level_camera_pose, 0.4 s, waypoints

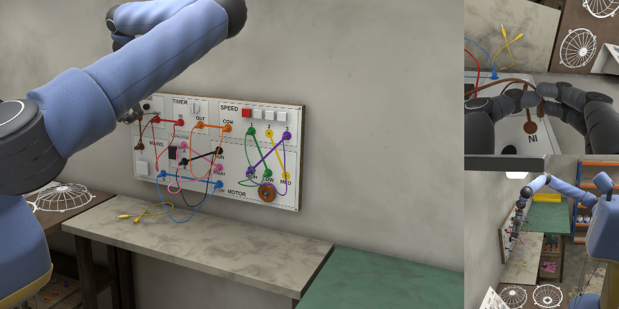R -381 355 1573, -17 94 30, -90 -28 35, 0, tips 0 -13 159, 15 2 160, -15 13 161. Base. Camera 1526, 0 29 96, 100 1 0
R405589643483594530410472535000t500500500i500500500m500500500 B500500500

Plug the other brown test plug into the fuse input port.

R392581635496598517400495506000t500517488i500487491m500482490
